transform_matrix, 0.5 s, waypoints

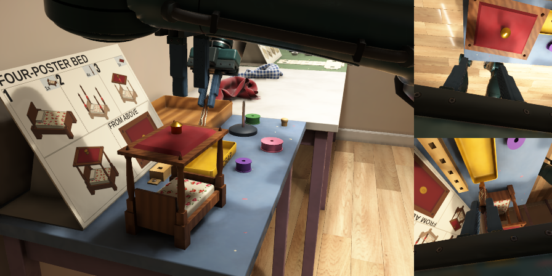R 558 -210 157, -7 52 -85, -99 -14 0, 12. L 439 59 262, 1 0 -100, 1 -100 0, 50. Base. Camera 136 567 391, 45 -83 -34, -88 -48 0
right matrix: 0.121 -0.990 -0.072 0.558 -0.840 -0.140 0.524 -0.210 -0.528 -0.003 -0.849 0.157; gripper: 0.012
left matrix: 1.000 0.011 0.008 0.439 0.011 -1.000 -0.002 0.059 0.008 0.002 -1.000 0.262; gripper: 0.050
base: 0.000 0.000 0.000

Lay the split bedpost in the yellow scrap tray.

right matrix: 0.116 -0.990 -0.080 0.552 -0.810 -0.141 0.570 -0.225 -0.575 -0.001 -0.818 0.146; gripper: 0.009
left matrix: 1.000 0.000 0.000 0.439 0.000 -1.000 0.000 0.059 0.000 0.000 -1.000 0.262
